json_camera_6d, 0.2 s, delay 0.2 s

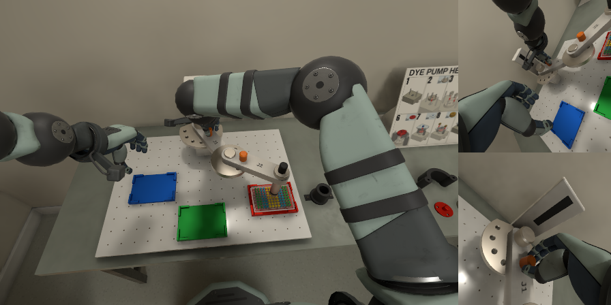R -64 -69 666, 0 59 81, 9 -80 59, 14, tips 12 26 104, 17 53 105, 3 51 105, -10 46 102. L -207 14 474, -1 59 81, -26 78 -57, 44, tips 13 -11 104, 18 -68 105, 4 -68 105, -11 -68 103. Base. Head -6 53. Camera 652, 0 -60 -80
{"right": {"position": [-0.064, -0.069, 0.666], "rotation": [-0.996, -0.074, 0.056, 0.093, -0.803, 0.589], "gripper": 0.014, "thumb": [0.012, 0.026, 0.104], "index": [0.017, 0.053, 0.105], "middle": [0.003, 0.051, 0.105], "ring": [-0.010, 0.046, 0.102]}, "left": {"position": [-0.207, 0.014, 0.474], "rotation": [0.966, 0.214, -0.146, -0.259, 0.779, -0.571], "gripper": 0.044, "thumb": [0.013, -0.011, 0.104], "index": [0.018, -0.068, 0.105], "middle": [0.004, -0.068, 0.105], "ring": [-0.011, -0.068, 0.103]}, "base": [0.000, 0.000, 0.000], "head": [-0.105, 0.924]}

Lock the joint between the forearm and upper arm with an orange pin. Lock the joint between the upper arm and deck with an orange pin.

{"right": {"position": [-0.064, -0.067, 0.670], "rotation": [-0.996, -0.074, 0.056, 0.093, -0.803, 0.589], "gripper": 0.000, "thumb": [0.013, 0.044, 0.098], "index": [0.017, 0.041, 0.100], "middle": [0.004, 0.043, 0.102], "ring": [-0.010, 0.046, 0.103]}, "left": {"position": [-0.207, 0.014, 0.474], "rotation": [0.966, 0.214, -0.146, -0.259, 0.779, -0.571], "gripper": 0.045, "thumb": [0.013, -0.011, 0.104], "index": [0.018, -0.069, 0.105], "middle": [0.004, -0.068, 0.105], "ring": [-0.011, -0.068, 0.103]}, "base": [0.000, 0.000, 0.000], "head": [-0.106, 0.924]}
